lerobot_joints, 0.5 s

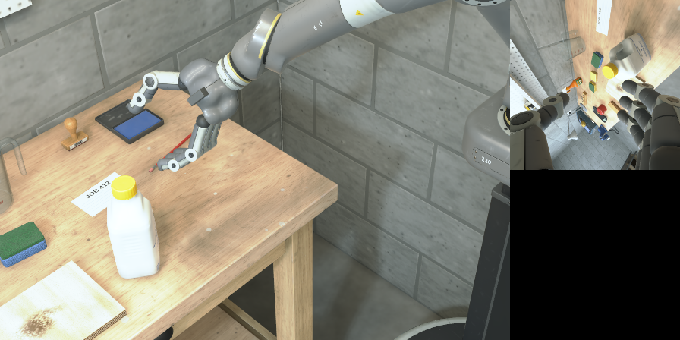R joints -6 39 -64 121 113 35 98, 516 -481 327, 53 -56 -64, -5 74 -68, 88, tips 0 -57 176, 30 54 178, 0 54 179, -30 54 178. Torso joints 936. Camera 1116 443 1168, -50 -56 -66, -72 70 -5
{"j1.pos": -6.3, "j2.pos": 39.0, "j3.pos": -64.4, "j4.pos": 120.6, "j5.pos": 113.4, "j6.pos": 34.9, "j7.pos": 98.0, "grip.pos": 58, "thumb_x.pos": 0.0, "thumb_y.pos": -57.2, "thumb_z.pos": 175.9, "index_x.pos": 30.3, "index_y.pos": 54.2, "index_z.pos": 178.1, "middle_x.pos": 0.0, "middle_y.pos": 54.1, "middle_z.pos": 178.5, "ring_x.pos": -30.3, "ring_y.pos": 54.4, "ring_z.pos": 178.3, "t1.pos": 935.7}

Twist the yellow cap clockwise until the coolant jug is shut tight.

{"done": true}
